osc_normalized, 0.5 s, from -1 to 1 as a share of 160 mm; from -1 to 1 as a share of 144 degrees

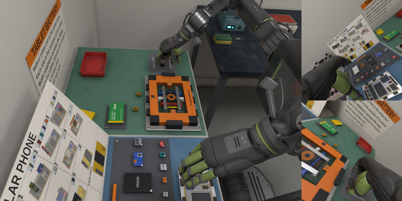R 430 -293 66, -5 0 -100, 100 0 -5, 10, tips 17 29 106, 18 64 108, 6 43 74, -10 40 66, -21 40 59. L 409 295 247, 0 0 -100, -100 0 0, 96, tips 15 12 123, 21 -106 124, 4 -106 125, -13 -107 122, -28 -104 102. Base. Camera 577 536 710, -7 -68 -73, -100 3 7

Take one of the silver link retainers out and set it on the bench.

[-0.057, 0.379, 0.000, -0.001, 0.013, -0.001, 0.96, 0.003, 0.042, -0.010, 0.010, -0.039, -0.013, 0.000, 0.000, -0.006, 0.000, 0.000, 0.000, 0.000, 0.000, 0.000, 0.001, 0.002, -0.001, 0.000, 0.000, 0.000, -1.00, 0.000, 0.000, 0.000, 0.000, 0.000, 0.000, 0.000, 0.000, 0.000, 0.000, 0.000, 0.000, 0.000, 0.000, 0.000, 0.000, 0.000, 0.000]
